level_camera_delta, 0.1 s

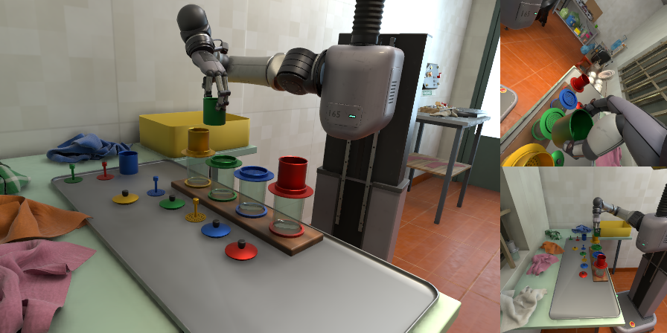R -74 97 761, 0 100 0, 54 0 -84, 45, tips 13 10 104, 20 68 105, 5 68 105, -9 36 47. Base. Camera 327, 2 30 95, 100 -6 0

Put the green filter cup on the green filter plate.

R525540472499500500485t501517497i499492499m500491498r500500500 B500500500
